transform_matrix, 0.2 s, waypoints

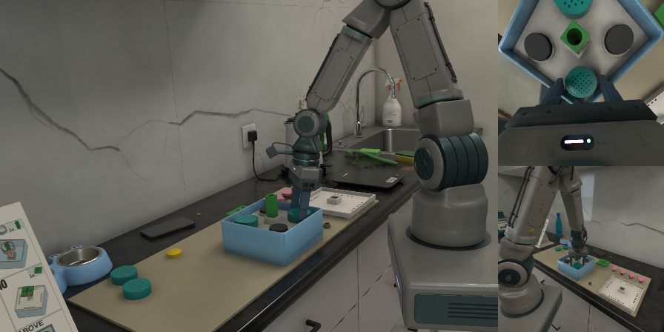R 388 -142 96, 17 7 -98, 35 -94 -1, 66. Base. Camera 260 975 506, 21 -95 -25, -98 -20 -7
matrix: 0.923 0.345 0.168 0.388 0.338 -0.939 0.068 -0.142 0.181 -0.006 -0.983 0.096; gripper: 0.066
base: 0.000 0.000 0.000

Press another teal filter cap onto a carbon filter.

matrix: 0.923 0.345 0.171 0.389 0.339 -0.938 0.068 -0.142 0.184 -0.005 -0.983 0.134
